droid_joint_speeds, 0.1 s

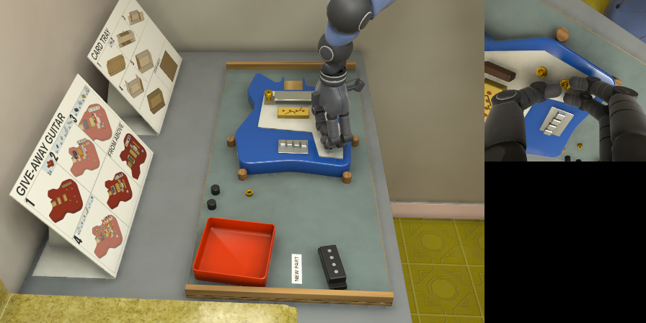R joints 121 43 -121 117 -72 16 31, 681 -252 61, -1 0 -100, -63 77 1, 5, tips 0 -17 159, 15 15 161, -15 8 158. Torso joints 545. Base. Camera 490 762 911, 29 -68 -67, -93 -35 -5

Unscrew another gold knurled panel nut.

[0.13, -0.06, -0.19, 0.04, 0.16, 0.05, -1.77, 1.00, 0.000, 0.009, -0.007, 0.000, 0.000, 0.000, 0.000, 0.000, 0.000, 0.006, 0.000, 0.000, 0.00]
